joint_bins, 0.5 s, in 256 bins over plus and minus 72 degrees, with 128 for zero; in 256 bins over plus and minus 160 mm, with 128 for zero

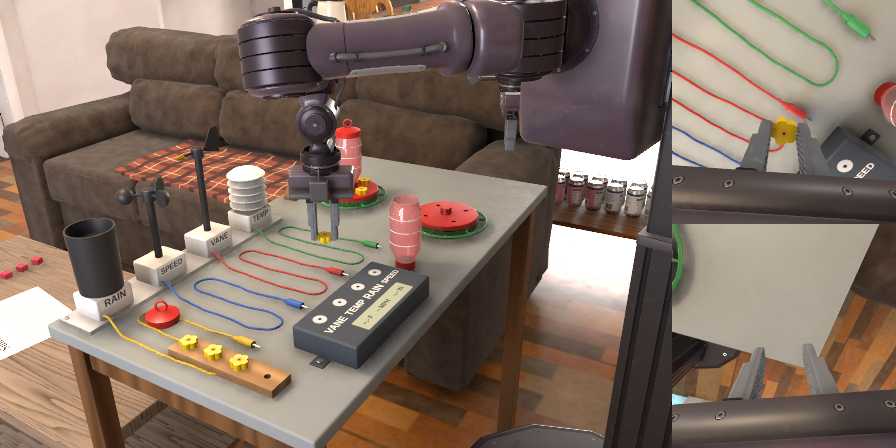R joints 104 75 -115 123 -78 -4 104, 366 -314 121, 0 0 -100, 54 -84 0, 38. L joints 89 56 -106 111 -75 -6 92, 421 242 84, -1 0 -100, -79 -61 0, 25. Torso joints 712. Base. Camera -325 987 577, 63 -66 -41, -73 -68 -4

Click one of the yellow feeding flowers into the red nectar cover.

129 127 125 128 130 127 128 87 132 91 122 126 133 130 158 0 132 128 128 128
